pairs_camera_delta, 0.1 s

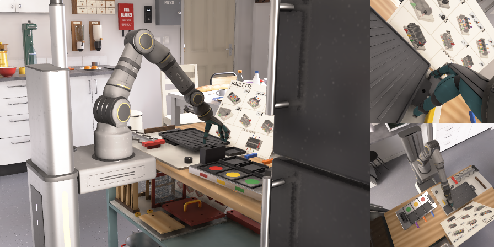R 119 69 1925, -1 97 23, 88 -10 46, 81, tips 13 -9 104, 20 86 105, 5 88 105. Base. Camera 1409, 0 -98 -22

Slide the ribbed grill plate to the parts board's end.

position x=-1 y=+3 z=+0 rotation rx=+0.0 ry=+0.0 rz=+0.1 thumb thumb_x=+0 thumb_y=+1 thumb_z=+1 index index_x=+0 index_y=+2 index_z=+0 middle middle_x=+0 middle_y=+0 middle_z=+0 | base forward=+0 left=+0 turn_left=+0.0
